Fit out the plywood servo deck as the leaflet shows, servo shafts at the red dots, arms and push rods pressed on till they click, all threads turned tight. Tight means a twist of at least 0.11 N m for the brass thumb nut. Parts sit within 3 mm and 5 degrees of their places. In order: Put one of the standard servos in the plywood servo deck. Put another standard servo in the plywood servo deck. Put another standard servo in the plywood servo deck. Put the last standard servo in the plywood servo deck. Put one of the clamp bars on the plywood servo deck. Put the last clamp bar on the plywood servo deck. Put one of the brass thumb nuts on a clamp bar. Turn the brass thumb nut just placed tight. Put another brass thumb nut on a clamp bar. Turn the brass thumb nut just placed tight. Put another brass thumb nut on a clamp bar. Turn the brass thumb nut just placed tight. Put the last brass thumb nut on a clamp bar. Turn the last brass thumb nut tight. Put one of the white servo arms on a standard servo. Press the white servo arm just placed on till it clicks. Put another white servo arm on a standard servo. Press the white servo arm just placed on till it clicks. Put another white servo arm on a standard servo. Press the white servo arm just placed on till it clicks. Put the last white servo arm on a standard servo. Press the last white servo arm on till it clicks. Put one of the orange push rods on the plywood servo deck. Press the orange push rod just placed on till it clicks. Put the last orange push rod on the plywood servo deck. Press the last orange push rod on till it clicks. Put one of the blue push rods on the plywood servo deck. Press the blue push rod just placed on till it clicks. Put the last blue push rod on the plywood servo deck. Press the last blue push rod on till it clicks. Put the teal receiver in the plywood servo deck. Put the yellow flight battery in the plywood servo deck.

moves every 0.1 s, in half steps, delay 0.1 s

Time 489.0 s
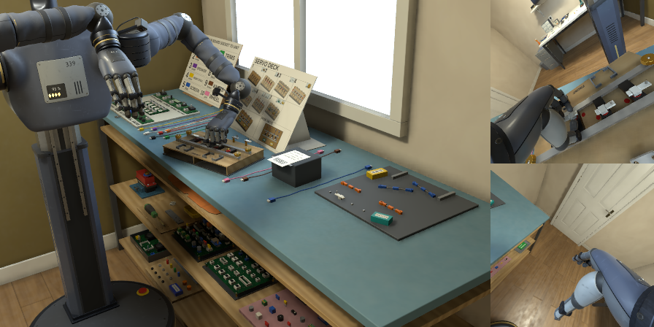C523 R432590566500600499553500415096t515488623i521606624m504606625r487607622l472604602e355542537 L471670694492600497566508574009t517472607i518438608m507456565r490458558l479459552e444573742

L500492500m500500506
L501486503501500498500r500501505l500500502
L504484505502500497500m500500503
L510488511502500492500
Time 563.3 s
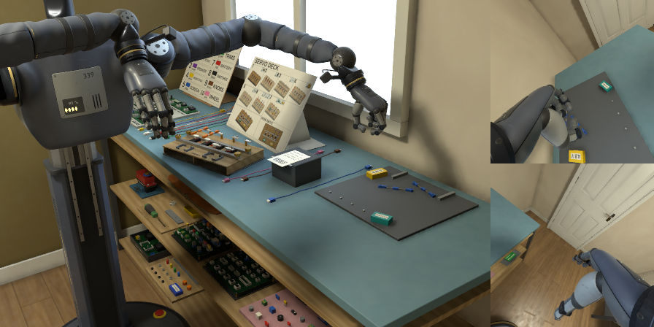C523 R456590528500600500553500415096t515488623i521606624m504606625r487607622l472604602e377542502 L587633610500600500430500571007t518469606i518437608m507456574r490460566l478461560e506568676

B554500499
B549500499
B543500499
B535500500
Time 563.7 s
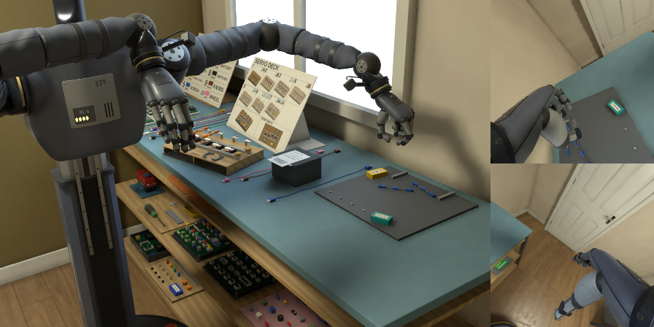C523 R467590509500600500553500415096t515488623i521606624m504606625r487607622l472604602e389542482 L599633590500600500430500572007t518469606i518437608m507456574r490460566l478461560e518568655

B528500500
B520500500
B512500500
hold
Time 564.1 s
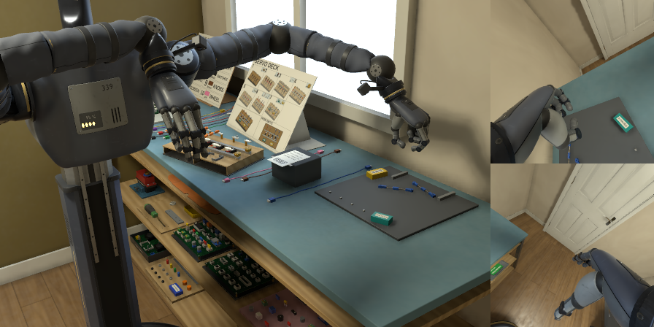C523 R473590499499600500553500415096t515488623i521606624m504606625r487607622l472604602e396542471 L605633580500600500430500572007t518469606i518437608m507456574r490460566l478461560e525568644

hold
L498498503t500501500
L502502508500494500500t500500499i500502499l501500499
L507506516500488500500t500497498i500504498m500500497r500500498l501500497
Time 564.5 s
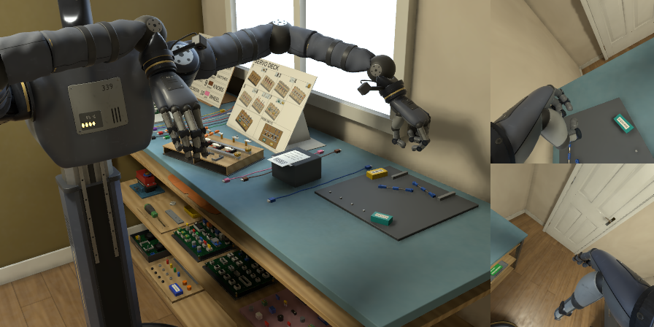C523 R473590500500600499553500415096t515488623i521606624m504606625r487607622l472604602e396542470 L604633580500600500430500572007t518469606i518437608m507456574r490460566l478461560e526568643

L508512526500474500500t499500500i499500500m500500501r500499500l501500500
L508520537500460500500i500499501
L505528545501446498500
L503532546501436498500
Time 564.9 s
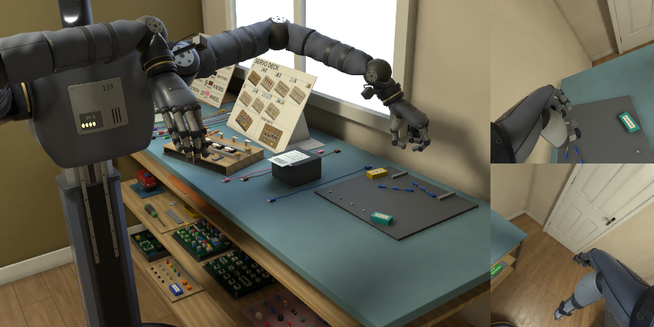C523 R473590499500600499553500415096t515488623i521606624m504606625r487607622l472604602e396542470 L606636587499600500415500553006t517468606i518438608m507457574r490460566l479461560e525565645

L501536545500430500500
L502538543498426499500
L502538543498426499500
L503538546500426500500
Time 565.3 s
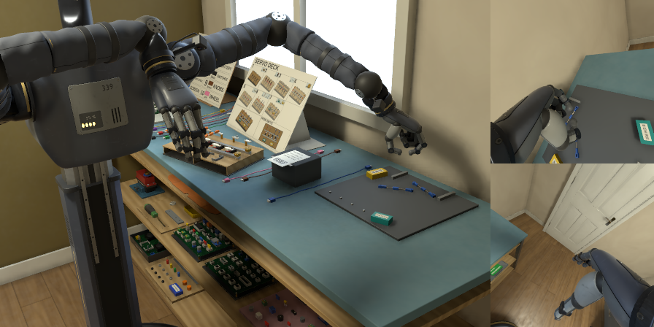C523 R473590499500600499553500415096t515488623i521606624m504606625r487607622l472604602e396542470 L607644597500600500400500504007t517469606i518437608m507456575r490459566l479461560e524562645

L501538548502426501500
L501540545500426500500
L501538545500426500500
L501538545502428501500
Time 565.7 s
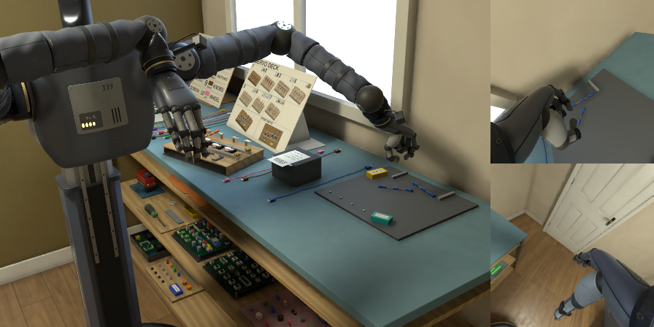C523 R473590499500600499553500415096t515488623i521606624m504606625r487607622l472604602e396542470 L607652607500600499412500452007t517469606i518437608m507456575r490459566l479461560e527568642

L502540543502430501500
L501542540500432500500
L500546535500444500500
L499550525502458501500
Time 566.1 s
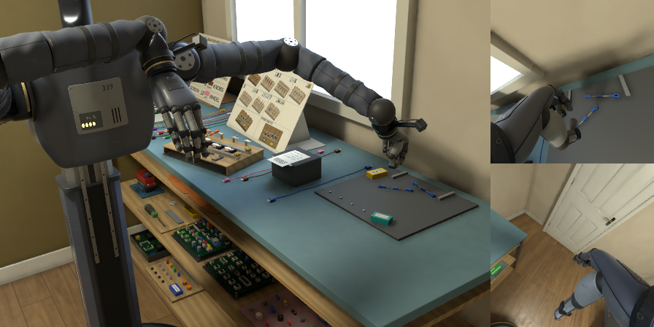C523 R473590499500600499553500415096t515488623i521606624m504606625r487607622l472604602e396542470 L608661616500600500447500415007t517469606i518437608m507456575r490459566l479461560e531579636

L500552516502474501500
L500548507500488500500
L499536502501496498500
L497524501
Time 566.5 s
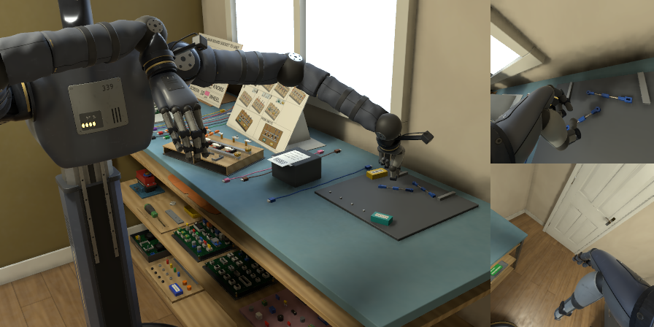C523 R473590499500600499553500415096t515488623i521606624m504606625r487607622l472604602e396542470 L608672619500600500461500408007t517469606i518437608m507456575r490459566l479461560e532588630

hold
L500502500
hold
hold
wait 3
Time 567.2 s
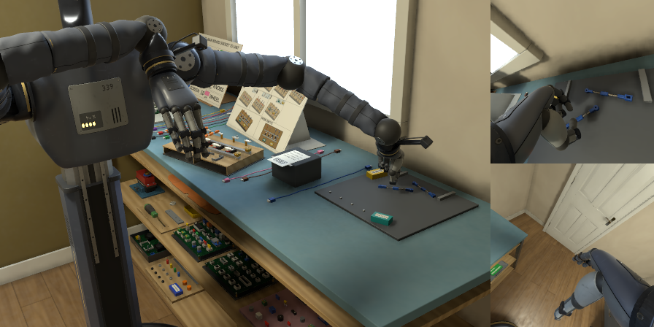C523 R473590499500600499553500415096t515488623i521606624m504606625r487607622l472604602e396542470 L608674619500600500462501408007t517469606i518437608m507456575r490459566l479461560e532590629

L501500498
hold
L499500497
hold
L500498500
